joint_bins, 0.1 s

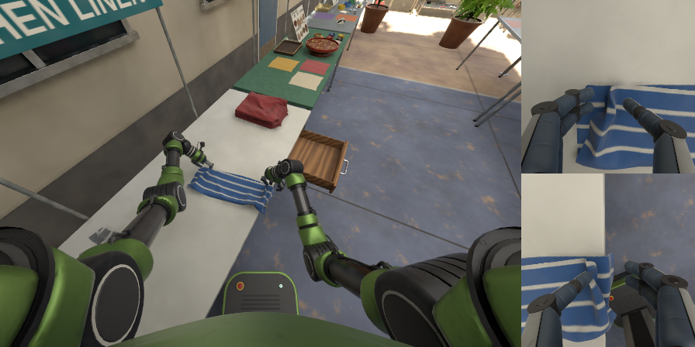R joints -12 12 92 32 -76 120, 579 -63 831, 11 -2 -99, -35 -94 -2, 46, tips 0 -32 145, 12 31 146, -12 31 146. L joints 16 43 43 39 -100 50, 707 312 837, 23 -8 -97, -35 -94 0, 41, tips 0 30 145, 12 -28 146, -12 -28 147. Torso joints 625. Base. Head 0 55. Camera 107 1 1620, 57 0 -82, 0 -100 0

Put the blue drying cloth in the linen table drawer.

134 120 137 139 132 123 93 128 128 128 128 128 128 128 128 128 130 123 140 131 124 129 82 128 128 128 128 128 128 128 128 128 128 128 128 128 128 128
